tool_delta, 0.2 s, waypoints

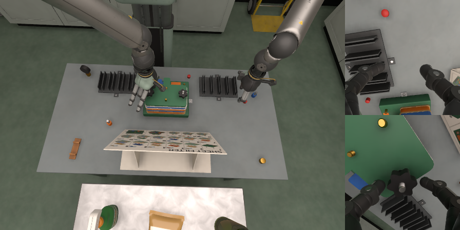R -86 747 409, 0 100 -1, -58 -1 -82, 50, tips 0 -35 145, 23 102 129, 0 33 146, -23 99 132. L 331 752 407, 0 100 0, -25 0 -97, 51, tips 0 35 145, 23 -103 129, 0 -33 146, -23 -102 130. Base. Camera 906, 2 93 37, 100 -3 0

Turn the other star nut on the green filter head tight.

R500500501500500489501t500500500i500500500m500501500r500502498 L500500500500500500501t500500500i500501500m500500500r500500500 B500500500
